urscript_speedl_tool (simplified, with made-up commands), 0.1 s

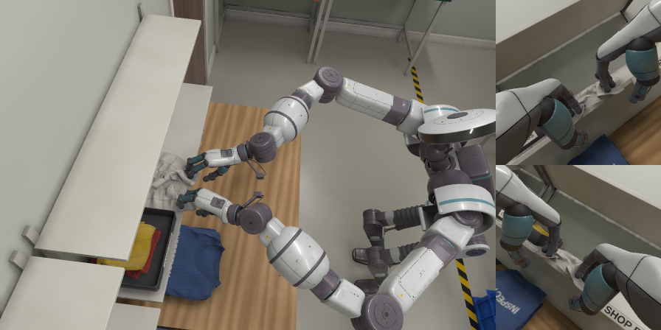R -99 1114 746, -58 81 -8, -80 -59 -12, 44, tips 22 27 153, 30 90 155, 6 92 155. L -112 1115 616, -55 81 19, 77 58 -26, 43, tips 22 -28 154, 30 -90 155, 5 -92 155. Base. Camera 2194, 5 81 58, 100 -7 0

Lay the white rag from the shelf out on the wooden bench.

right: speedl(in_tool([-0.006, 0.009, -0.001, 0.00, 0.00, 0.00]), a=5)
right: rq_move(178)
right: set_thumb([0.000, 0.013, 0.000])
right: set_index([0.000, -0.020, 0.001])
right: set_middle([0.000, -0.009, 0.001])
left: speedl(in_tool([0.001, -0.014, 0.005, 0.00, 0.00, 0.00]), a=5)
left: rq_move(181)
left: set_thumb([0.000, -0.020, 0.000])
left: set_index([0.000, 0.018, 0.001])
left: set_middle([0.000, 0.021, 0.002])
set_base([0.000, 0.000, 0.00])
